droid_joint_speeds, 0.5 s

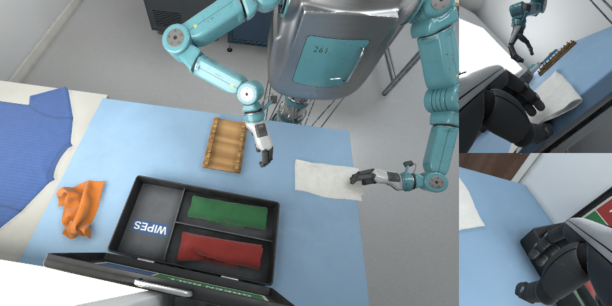R joints 43 63 -64 129 26 -55 52, 426 -207 968, 13 5 -99, 93 35 14, 39, tips 15 20 124, 21 74 126, 4 74 126. L joints 47 33 -64 46 139 -75 -115, 451 172 862, -3 -56 -83, 5 83 -56, 22, tips 16 -28 124, 21 -64 126, 4 -67 125. Torso joints 391. Base. Camera 801 -317 1683, -46 0 -89, -6 100 3

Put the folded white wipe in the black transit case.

[0.00, 0.00, 0.00, 0.00, 0.00, 0.00, 0.00, 0.59, 0.000, 0.000, 0.000, 0.000, 0.000, 0.000, 0.000, 0.000, 0.000, 0.00, 0.00, 0.00, 0.00, 0.00, 0.00, 0.00, 0.86, 0.000, -0.017, -0.002, 0.000, 0.011, -0.003, 0.000, 0.009, -0.001, 0.000, 0.000, 0.000, 0.000]
